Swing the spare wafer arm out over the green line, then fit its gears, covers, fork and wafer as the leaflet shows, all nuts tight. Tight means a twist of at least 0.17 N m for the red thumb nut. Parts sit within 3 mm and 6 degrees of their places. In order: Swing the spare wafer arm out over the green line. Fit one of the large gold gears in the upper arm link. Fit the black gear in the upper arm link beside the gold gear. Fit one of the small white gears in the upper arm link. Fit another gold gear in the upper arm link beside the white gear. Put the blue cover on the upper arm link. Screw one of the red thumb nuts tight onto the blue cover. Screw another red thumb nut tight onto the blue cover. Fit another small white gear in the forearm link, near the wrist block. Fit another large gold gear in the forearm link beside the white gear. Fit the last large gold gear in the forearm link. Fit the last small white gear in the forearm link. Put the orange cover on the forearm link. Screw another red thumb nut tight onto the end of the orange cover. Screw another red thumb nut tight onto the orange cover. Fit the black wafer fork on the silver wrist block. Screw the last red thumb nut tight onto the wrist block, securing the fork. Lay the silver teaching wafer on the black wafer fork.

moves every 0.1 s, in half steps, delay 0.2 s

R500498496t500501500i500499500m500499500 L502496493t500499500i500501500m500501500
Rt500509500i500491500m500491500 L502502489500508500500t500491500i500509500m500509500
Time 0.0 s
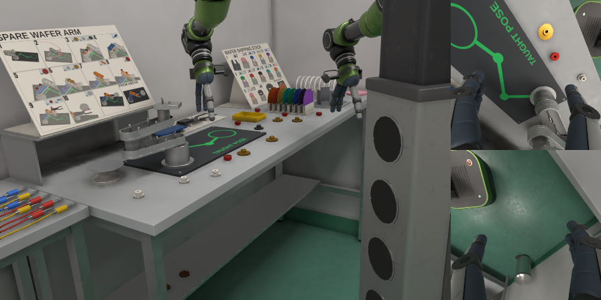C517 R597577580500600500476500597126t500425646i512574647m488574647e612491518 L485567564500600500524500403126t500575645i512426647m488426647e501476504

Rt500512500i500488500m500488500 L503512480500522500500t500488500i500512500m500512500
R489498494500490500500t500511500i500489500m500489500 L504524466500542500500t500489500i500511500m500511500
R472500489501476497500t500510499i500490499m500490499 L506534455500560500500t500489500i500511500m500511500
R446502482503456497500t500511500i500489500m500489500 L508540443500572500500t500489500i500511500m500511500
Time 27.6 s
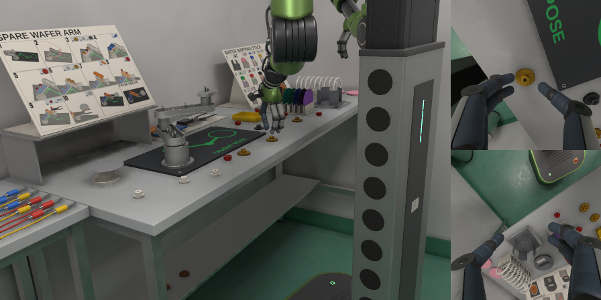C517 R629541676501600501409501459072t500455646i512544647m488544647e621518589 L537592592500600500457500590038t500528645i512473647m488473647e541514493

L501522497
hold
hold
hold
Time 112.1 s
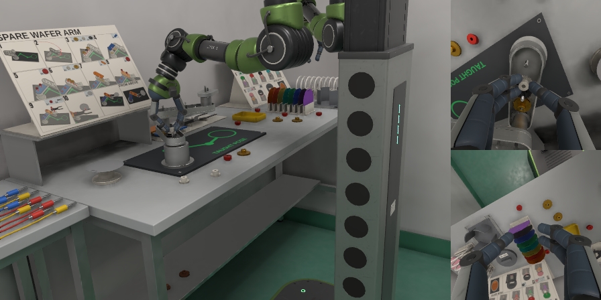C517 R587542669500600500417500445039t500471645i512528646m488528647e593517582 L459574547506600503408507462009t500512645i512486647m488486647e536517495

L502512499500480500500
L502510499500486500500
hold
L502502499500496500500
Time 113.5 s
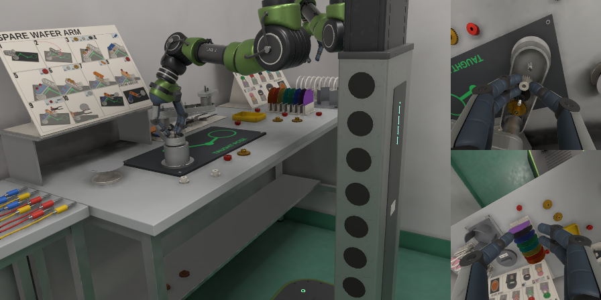C517 R587542669500600500417500445039t500471645i512528646m488528647e593517582 L459576548506600504413507450012t500513645i512484647m488484647e535517496

Lt500505501
L499490498i500498500
L499472498t500506501
L506454500500504500500t500506501
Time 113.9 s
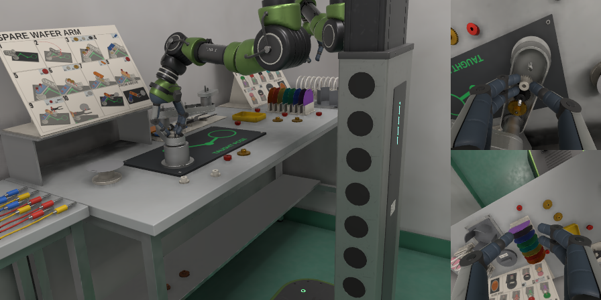C517 R587542669500600500417500445039t500471645i512528646m488528647e593517582 L459576548506600504413507450014t500514644i512483647m488483647e535517496

L520446503501510502500
L547454510499522503500t500500501i500501500
L575474516499538503500t500499500
L600498520499550503500
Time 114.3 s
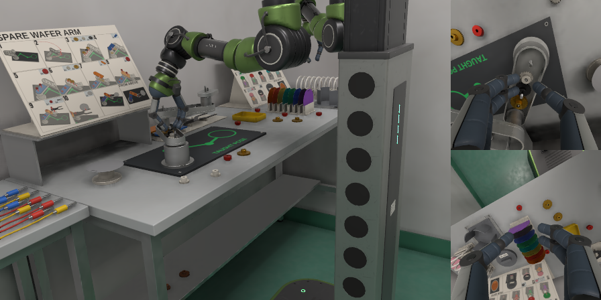C517 R586542669500600500417500445039t500471645i512528646m488528647e593517582 L461570548506600503412507453021t500520645i512481647m488483647e536517494

L614516523500558504500
L619532525500562504500
L621544525500564504500
L619550525501564502500
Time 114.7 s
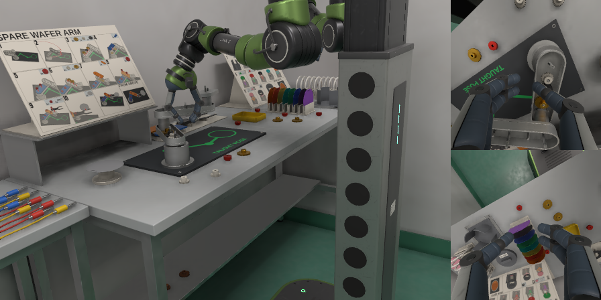C517 R587542669500600500417500445039t500471645i512528646m488528647e593517582 L476569552504600501403504478019t500519645i512482647m488483647e540515482

L618554523501562502500
L611554522503558501500
L600550520503552501500
L584542517503546501500
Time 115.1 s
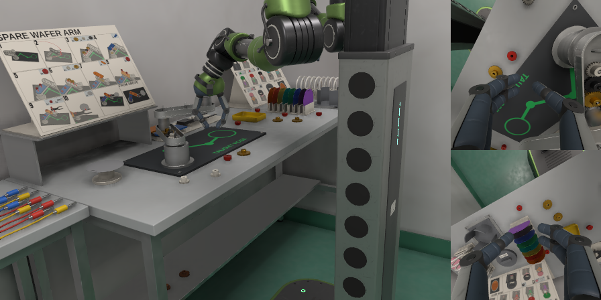C517 R587542669500600500417500445039t500471645i512528646m488528647e593517582 L494577556501600499401501512019t500519645i512482647m488483647e534512471

L567534513502536499500
L551524510502526499500
L536518505502518499500
L525510503502512499500
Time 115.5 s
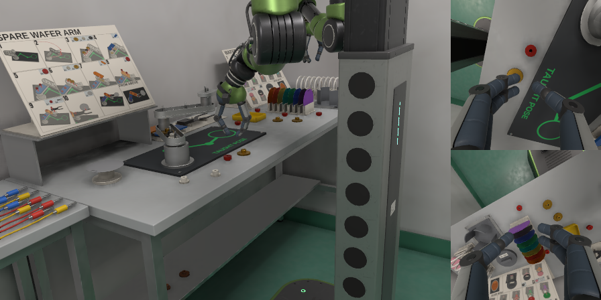C517 R587542669500600500417500445039t500471645i512528646m488528647e593517582 L507583558500600499406500535019t500519645i512482647m488483647e527511468

L515506501500508500500
L509504501
hold
hold
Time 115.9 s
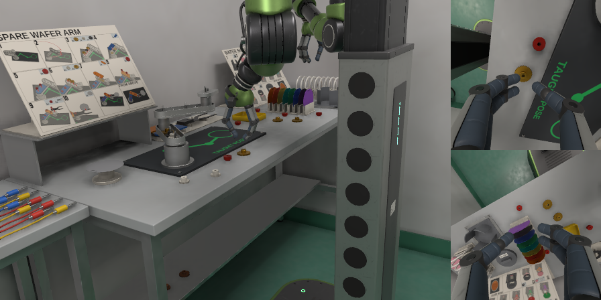C517 R587542669500600500417500445039t500471645i512528646m488528647e593517582 L511585559500600500409500542019t500519645i512482647m488483647e525511468

hold
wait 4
Lt500509500i500491500m500491500
hold
Lm500492500
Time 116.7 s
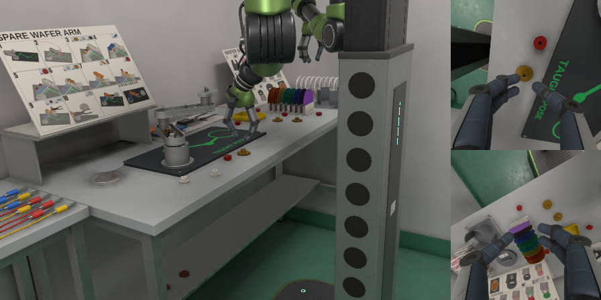C517 R587542669500600500417500445039t500471645i512528646m488528647e593517582 L511585559500600500409500542022t500520645i512481647m488481647e525511468

hold
hold
hold
L502508499
L502522499
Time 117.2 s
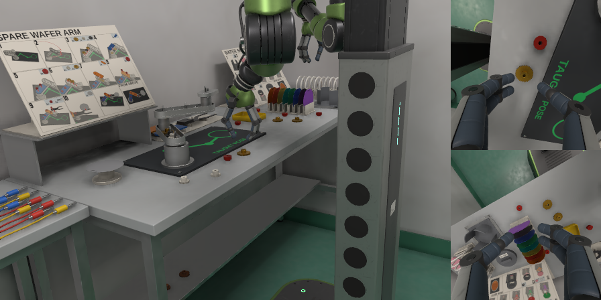C517 R587542669500600500417500445039t500471645i512528646m488528647e593517582 L511585559500600500409500542037t500528645i512473647m488473647e525511468

L502536499
L501548497
L501550497502500499500
L502544499
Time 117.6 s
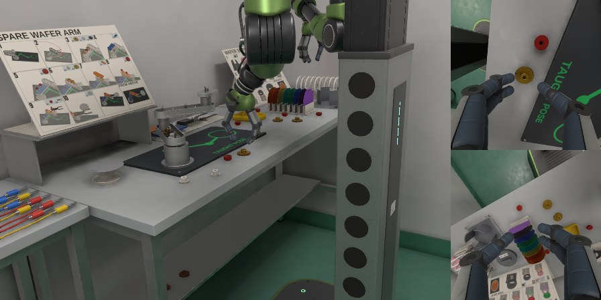C517 R587542669500600500417500445039t500471645i512528646m488528647e593517582 L511590559500600500409500542037t500528645i512473647m488473647e525511469

L502534499
L502524499
L501516497
hold
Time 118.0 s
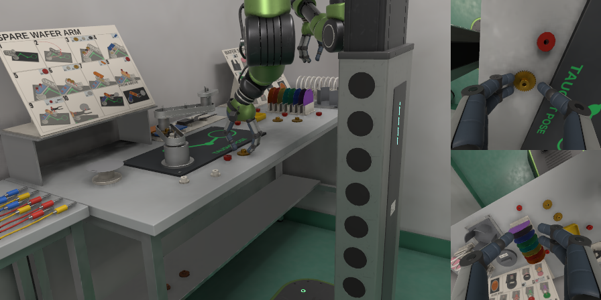C517 R587542669500600500417500445039t500471645i512528646m488528647e593517582 L511596559500600500409500542037t500528645i512473647m488473647e525512470

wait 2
L500498500
L500494500
Li500499500
hold
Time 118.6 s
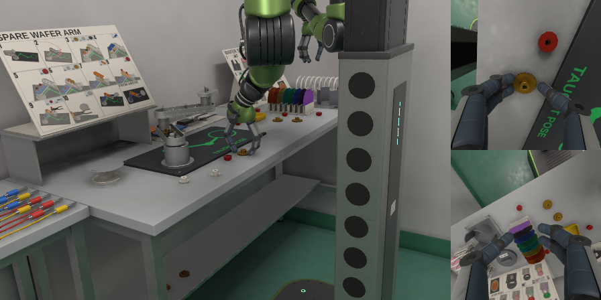C517 R587542669500600500417500445039t500471645i512528646m488528647e593517582 L511597559500600500409500542037t500528645i512474646m488473647e525512470

hold
hold
Lt500496500i500504500m500504500
Lt500495500i500505500m500505500
Lt500495500m500505500
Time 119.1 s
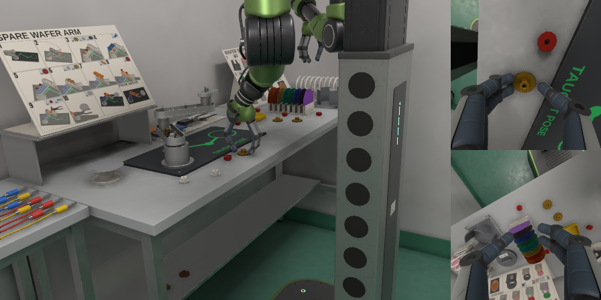C517 R587542669500600500417500445039t500471645i512528646m488528647e593517582 L511596559500600500409500542037t500528645i512473646m488473647e525512470

Lt500495500i500505500m500505500
Lt500495500i500505500m500505500
Lt500495500i500505500m500505500
Lt500495500i500505500m500505500
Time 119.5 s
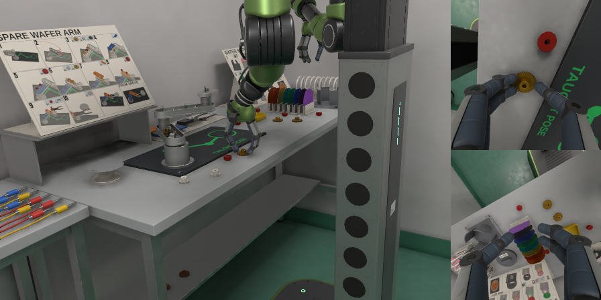C517 R587542669500600500417500445039t500471645i512528646m488528647e593517582 L511596559500600500409500542025t500521645i512478647m488479647e525512470

Lt500495500i500499500m500501500
Lt500498500i500499500
Lt500494498i500506498m500506498
Lt500488495i500511496m500511496
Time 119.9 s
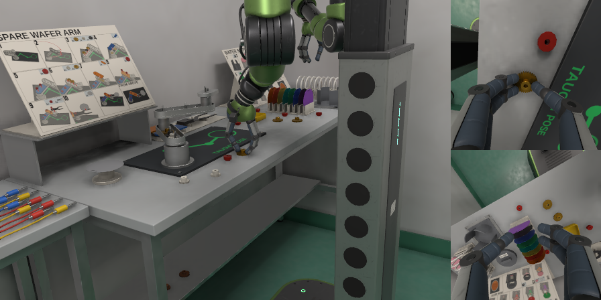C517 R587542669500600500417500445039t500471645i512528646m488528647e593517582 L511596559500600501409500542019t500517645i512480647m488481647e525512470

Lt500483492i500516494m500515494
L501498497
L501478497i500515495
L497456497500498500500
L476432492500490500500
L449418483500478500500
L421414472500464500500
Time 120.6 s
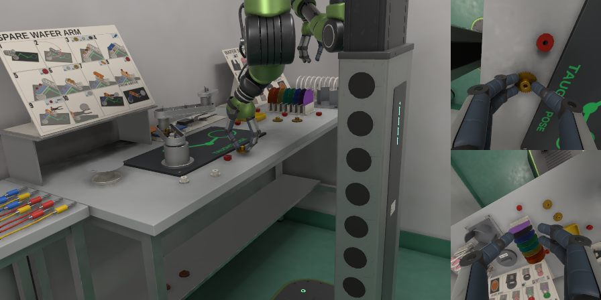C517 R587542669500600500417500445039t500471645i512528646m488528647e593517582 L511591559500600501409500541019t500517645i512480647m488481647e525511469

L402416462498456501500
L391420456499450503500
L384424454499446503500
L379426452499442503500
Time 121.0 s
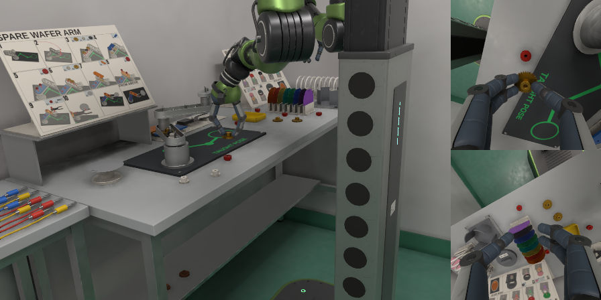C517 R587542669500600500417500445039t500471645i512528646m488528647e593517582 L497578554501600500402501521019t500517645i512480647m488481647e536510468

L376430451499440503500
L378440450499442503500
L383452452499446503500
L400472457498456501500
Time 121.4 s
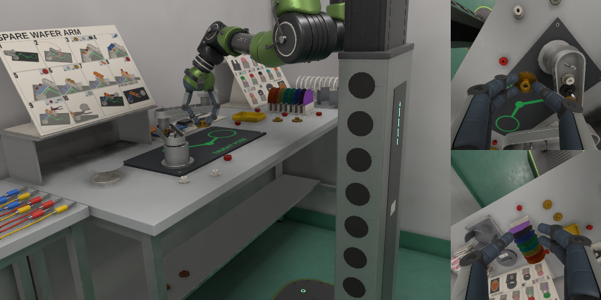C517 R587542669500600500417500445039t500471645i512528646m488528647e593517582 L478567547500600501401500490019t500517645i512480647m488481647e545512477

L421492466498464501500
L448510477498476501500
L471518485
L486518492
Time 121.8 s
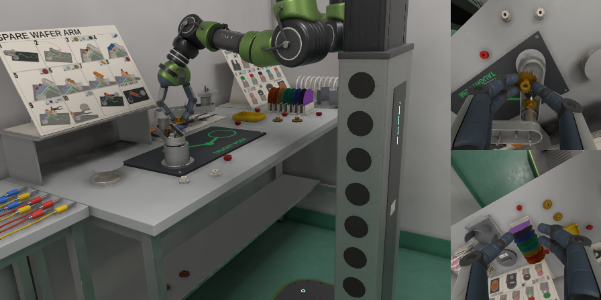C517 R587542669500600500417500445039t500471645i512528646m488528647e593517582 L464564541500600500405500468019t500517645i512480647m488481647e544515488

hold
L499506498
hold
hold
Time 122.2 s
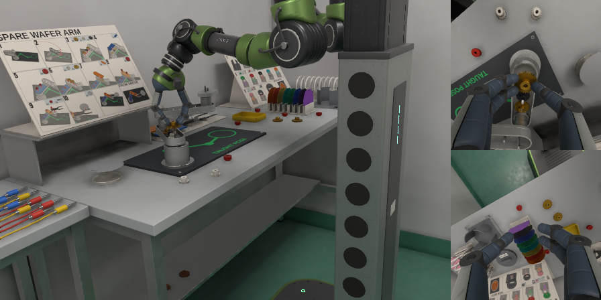C517 R587542669500600500417500445039t500471645i512528646m488528647e593517582 L462567540500600500406500466019t500517645i512480647m488481647e543515489

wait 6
L502502499
L504504499500498500500
L506508498
L504510499
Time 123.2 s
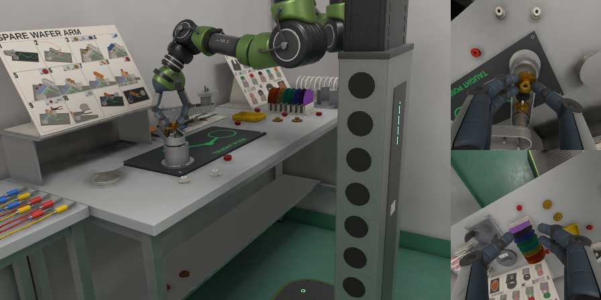C517 R587542669500600500417500445039t500471645i512528646m488528647e593517582 L462567540500600500406500466019t500517645i512480647m488481647e543515489

L504512499
L502512499
L502514499
L501514497
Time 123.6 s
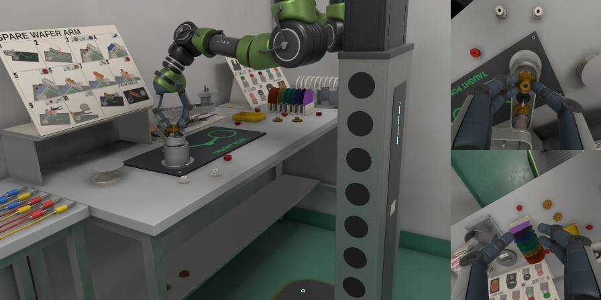C517 R587542669500600500417500445039t500471645i512528646m488528647e593517582 L463569540500600500406500465019t500517645i512480647m488481647e543515488

L501512497500496500500
L501512497500490500500
L500512500500482500500
L500512500500478500500
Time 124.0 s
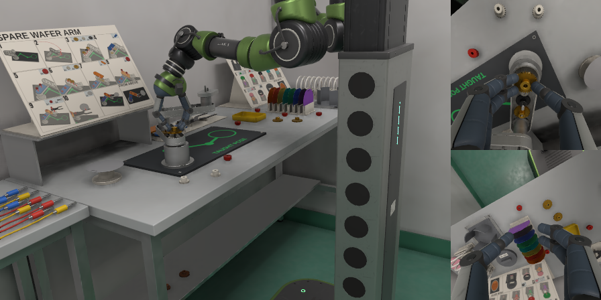C517 R587542669500600500417500445039t500471645i512528646m488528647e593517582 L463571540500600500406500465019t500517645i512480647m488481647e543515488

L500512500501478502500
L502512499500480500500
L502510499500484500500
hold
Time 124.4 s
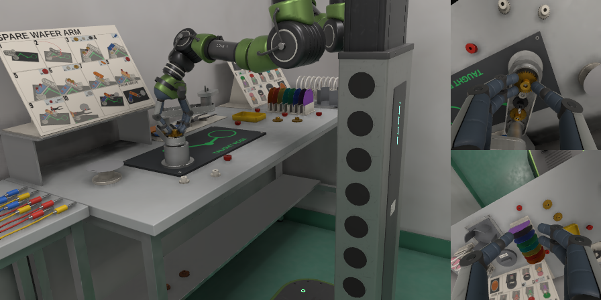C517 R587542669500600500417500445039t500471645i512528646m488528647e593517582 L463573540500600500411500454019t500517645i512480647m488481647e541516490

hold
hold
hold
Lt500484493
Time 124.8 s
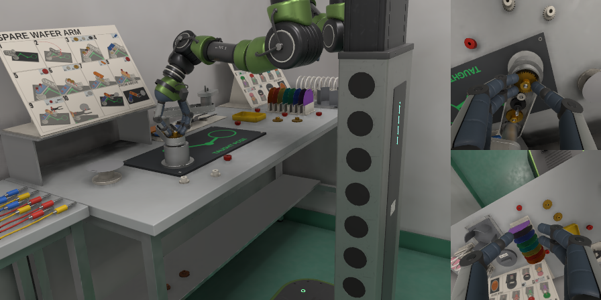C517 R587542669500600500417500445039t500471645i512528646m488528647e593517582 L463574540500600500414500450019t500517645i512480647m488481647e541516490

Lt500489495i500511496m500510496
Lt500499499i500503499m500502499
Lt500506500i500497500m500496500
Lt500507500i500496500m500495500
Lt500507501i500495500
Li500495500
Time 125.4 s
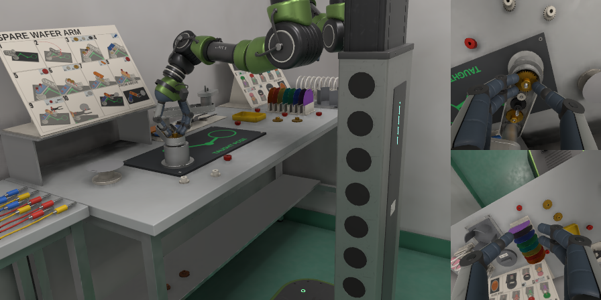C517 R587542669500600500417500445039t500471645i512528646m488528647e593517582 L463574540500600500414500450025t500522645i512480646m488479647e541516490

hold
L499498498i500496501
L499490498t500504501
L499482498
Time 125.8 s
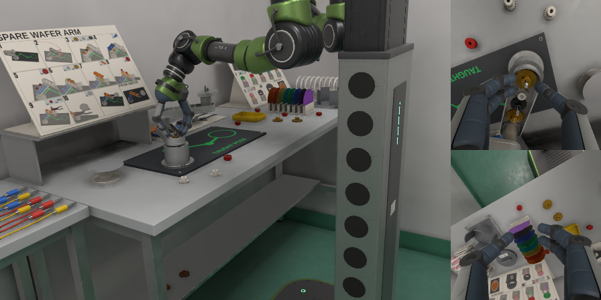C517 R587542669500600500417500445039t500471645i512528646m488528647e593517582 L463574540500600500414500450029t500523645i512476646m488477647e541516490

L501482497t500501500i500501500
hold
hold
L502496499t500499500
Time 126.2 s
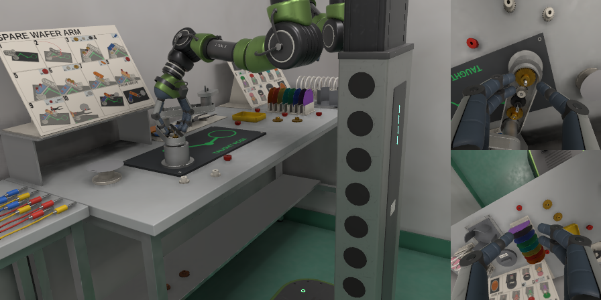C517 R587542669500600500417500445039t500471645i512528646m488528647e593517582 L463572540500600500414500450032t500526646i512475647m488477647e541516490

Li500501500
hold
L499496503502502499500t500504500i500497500m500496500
L499484520502508499500t500512500i500488500m500487500
L497464544500518500500t500515500i500485500m500485500
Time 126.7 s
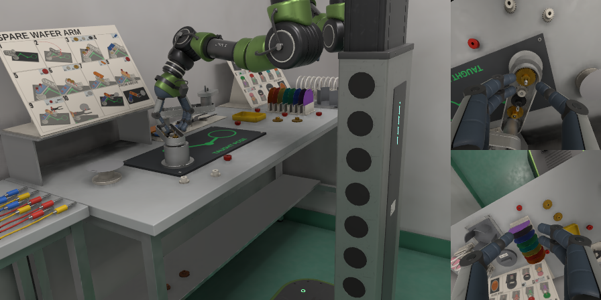C517 R587542669500600500417500445039t500471645i512528646m488528647e593517582 L463571540500600500414500450031t500525646i512476647m488476647e541516490

L497442576501528502500
L494424603501538502500
L495418622500544500500m500497500
L498418634500548500500
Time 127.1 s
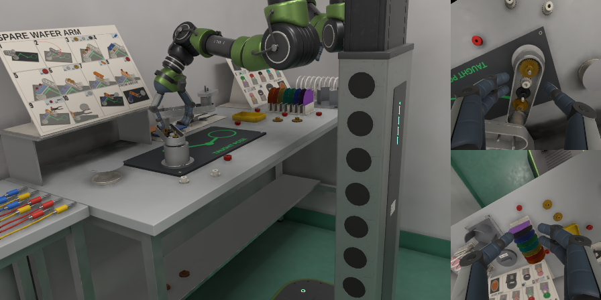C517 R587542669500600500417500445039t500471645i512528646m488528647e593517582 L462566548499600500409500458059t500539646i512462647m488463647e536517493

L499430642502550499500
L501444647502550499500
L501472654502548499500
L502498658502548499500
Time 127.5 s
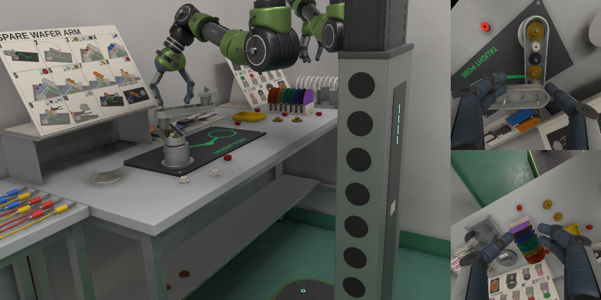C517 R587542669500600500417500445039t500471645i512528646m488528647e593517582 L461554569499600500401499483062t500540646i512461647m488461647e525518505

L499530655502546499500
L495554650502544499500
L486574638502542499500
L480586627502540499500
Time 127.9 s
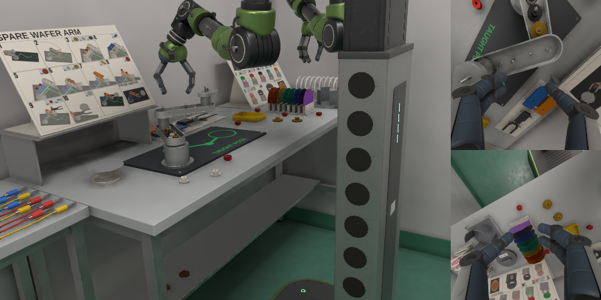C517 R587542669500600500417500445039t500471645i512528646m488528647e593517582 L461554594500600500400500510062t500540646i512461647m488461647e518517520

L467592611503540501500
L457592596503540501500
L448586576503540501500
L443578558504538500500
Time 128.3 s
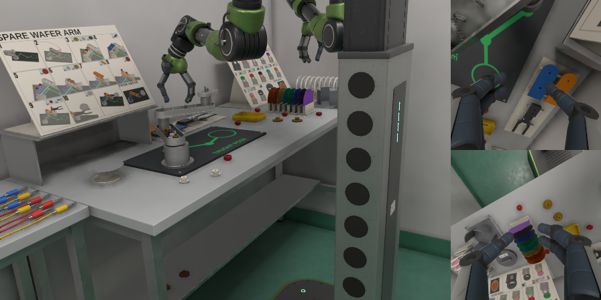C517 R587542670500600500417500445039t500471645i512528646m488528647e593517582 L457567614500600499405500532062t500540646i512461647m488461647e511512533

L445562540504534500500
L452548525503528501500
L464532512503520501500
L474520504503514501500
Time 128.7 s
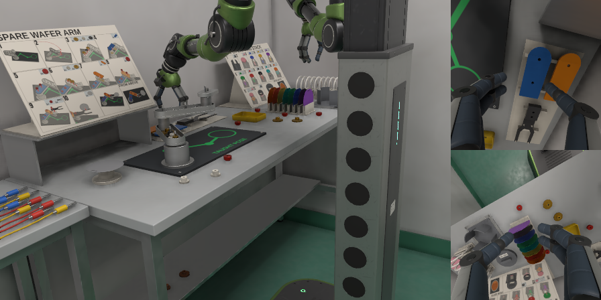C517 R587542670500600500417500445039t500471645i512528646m488528647e593517582 L448579624500600500414500550062t500540646i512461647m488461647e505508542

L485512499
L491506499
L496502500500502500500
hold
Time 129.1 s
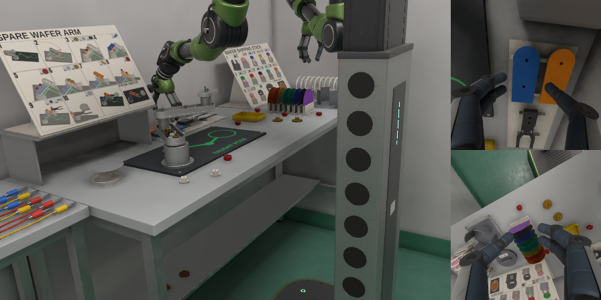C517 R587542669500600500417500445039t500471645i512528646m488528647e593517582 L444583626500600500418500557062t500540646i512461647m488461647e502506543

L499500498
hold
hold
hold
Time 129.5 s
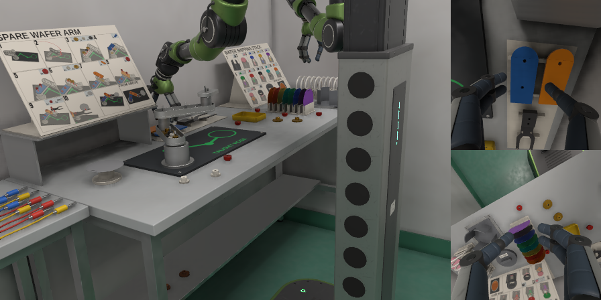C517 R587542669500600500417500445039t500471645i512528646m488528647e593517582 L444583626500600500418500557062t500540646i512461647m488461647e502506544

hold
hold
hold
L500498496
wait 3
L507512495
L509528495
L510542494
L507548495
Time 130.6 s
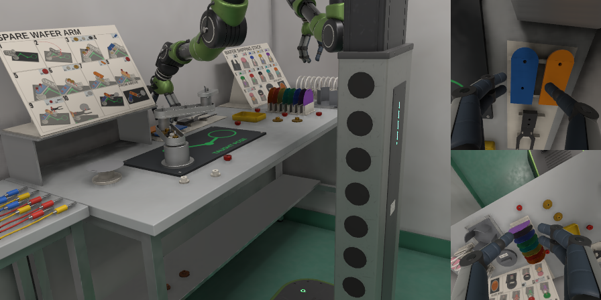C517 R587542669500600500417500445039t500471645i512528646m488528647e593517582 L444584626500600500418500557062t500540646i512461647m488461647e502506544

L505544496
L501538497
L501528497
L501520497
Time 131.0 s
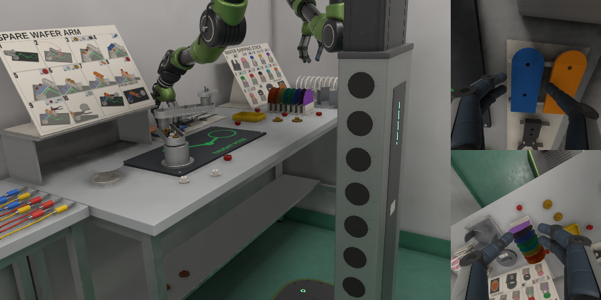C517 R587542670500600500417500445039t500471645i512528646m488528647e593517582 L445591625500600500418500557062t500540646i512461647m488461647e501505546

hold
Lt500501500
hold
hold
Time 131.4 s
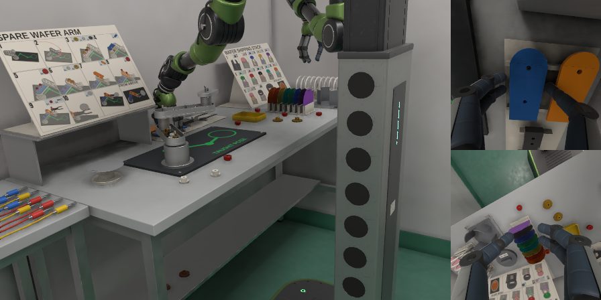C517 R587542670500600500417500445039t500471645i512528646m488528647e593517582 L445595625500600500418500557062t500540646i512461647m488461647e500504547

Lt500496500i500504500m500504500
Lt500495500i500505500m500505500
Li500505500m500505500
Lt500495500i500505500m500505500
Lt500499500i500505500m500505500
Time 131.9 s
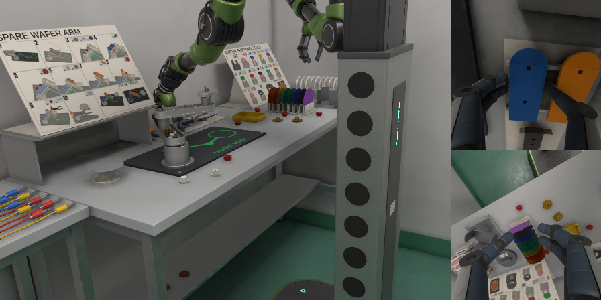C517 R587542670500600500417500445039t500471645i512528646m488528647e593517582 L445595625500600500418500557055t500537646i512465647m488465647e500504547

Lt500498499i500502499m500502499
Lt500493499i500504499m500504499
Lt500488498i500507499m500507499
L499496498t500487498i500508499m500508499
L499484498i500509498m500509498
L503470497i500510498m500510498
L513448495500496500500
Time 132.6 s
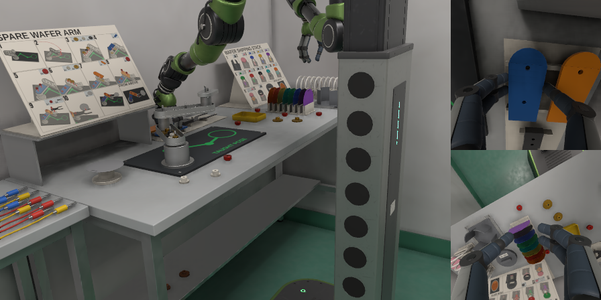C517 R587542670500600500417500445039t500471645i512528646m488528647e593517582 L445595625500600500418500557051t500534645i512466647m488466647e501504547

L526430490500488500500
L543414484500478500500
L558408473500470500500
L564404461500464500500
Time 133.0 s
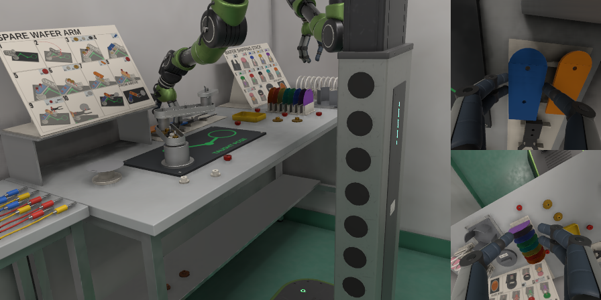C517 R587542670500600500417500445039t500471645i512528646m488528647e593517582 L447587625500600500416500555051t500534646i512466646m488466647e505508542

L560402445499462498500
L548400428499462498500
L537398411499464498500
L523400393499464498500
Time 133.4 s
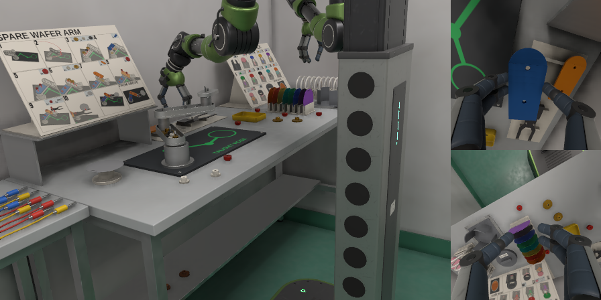C517 R587542670500600500417500445039t500471645i512528646m488528647e593517582 L456572619500600501408499538051t500534646i512466646m488466647e512513533

L515406377499464498500
L507422362497462499500
L506438352497462499500
L503458345497460499500
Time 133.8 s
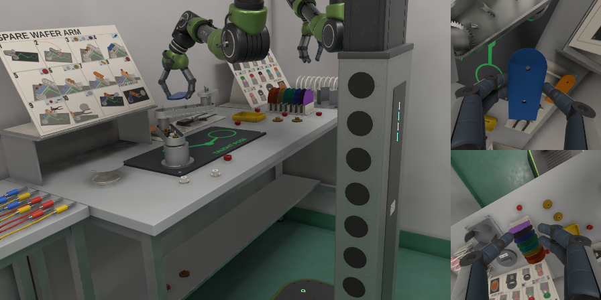C517 R587542670500600500417500445039t500471645i512528646m488528647e593517582 L460556602500600501402500519051t500534646i512466646m488466647e517516521

L501474339497460499500
L500490337497460499500
L502502337498460501500
L502518343498462501500
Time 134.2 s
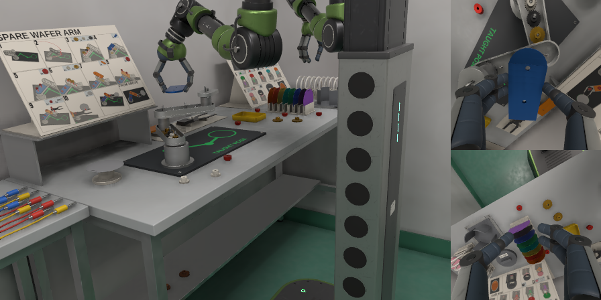C517 R587542669500600500417500445039t500471645i512528646m488528647e593517582 L461550579500600501400500498051t500534646i512466646m488466647e524518507

L503534356498464501500
L500556387498468501500
L500572421498472501500
L496578456500480500500
